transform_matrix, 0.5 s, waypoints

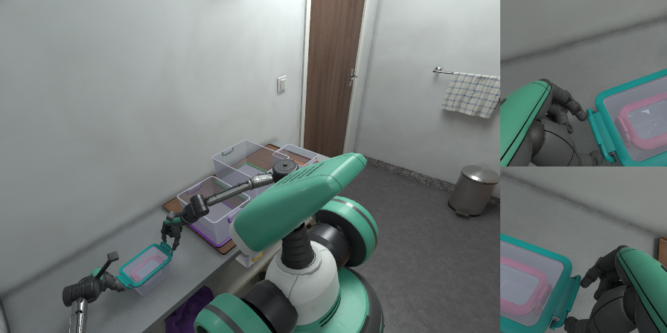R 590 76 87, -4 42 -91, 100 8 0, 26, tips 15 18 125, 15 75 125, 6 43 74, -10 40 66, -22 39 60. L 572 287 88, 4 -43 -90, -100 -10 0, 26, tips 15 -18 124, 15 -75 125, 6 -43 74, -10 -40 66, -22 -39 60. Base. Camera -157 349 866, 61 -59 -54, -72 -69 -6
right matrix: -0.075 0.996 -0.039 0.590 0.906 0.084 0.416 0.076 0.417 -0.004 -0.909 0.087; gripper: 0.026; thumb: 0.015 0.018 0.125; index: 0.015 0.075 0.125; middle: 0.006 0.043 0.074; ring: -0.010 0.040 0.066; little: -0.022 0.039 0.060
left matrix: 0.087 -0.995 0.043 0.572 -0.900 -0.097 -0.426 0.287 0.428 -0.002 -0.904 0.088; gripper: 0.026; thumb: 0.015 -0.018 0.124; index: 0.015 -0.075 0.125; middle: 0.006 -0.043 0.074; ring: -0.010 -0.040 0.066; little: -0.022 -0.039 0.060
base: 0.000 0.000 0.000

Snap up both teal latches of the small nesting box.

right matrix: -0.074 0.996 -0.038 0.588 0.906 0.084 0.416 0.091 0.417 -0.004 -0.909 0.097; middle: 0.006 0.044 0.074; little: -0.021 0.039 0.059
left matrix: 0.091 -0.995 0.034 0.573 -0.900 -0.097 -0.425 0.272 0.427 0.008 -0.904 0.094; index: 0.015 -0.075 0.126; middle: 0.006 -0.043 0.075; ring: -0.010 -0.040 0.067; little: -0.021 -0.039 0.060
